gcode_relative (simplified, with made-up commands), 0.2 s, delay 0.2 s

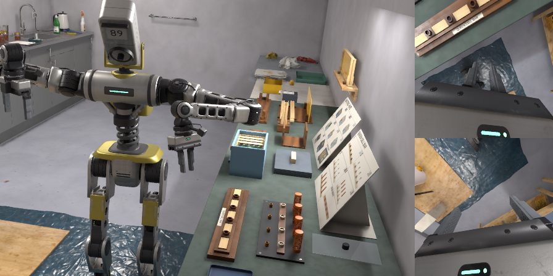R 331 -300 328, 0 0 -100, 49 87 0, 110. L 326 309 178, 17 17 -97, 70 -71 0, 25. Base. Camera 1747 498 810, -94 -8 -34, -11 99 6

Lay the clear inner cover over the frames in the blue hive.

M100 (base) 41.5 3.0 7.5
